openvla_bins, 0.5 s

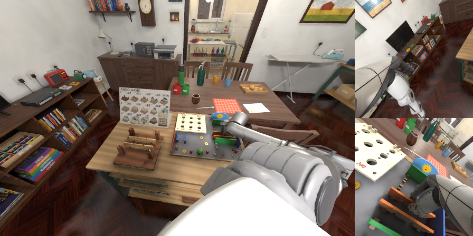R 340 111 872, -2 81 58, 12 -58 81, 2, tips 17 41 134, 26 59 135, 6 59 135, -11 41 66. L -513 262 48, 0 74 67, 84 36 -41, 104, tips 9 10 133, 25 -112 135, 6 -113 135, -11 -113 131. Base. Head -42 42. Camera 719, 0 -74 -67

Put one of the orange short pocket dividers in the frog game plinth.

128 115 116 128 128 128 0 128 128 128 128 128 128 128 128 128 128 128 128 128 128 128 128 128 128 255 128 128 128 128 128 128 128 128 128 128 128 128 128 128 128 128 128
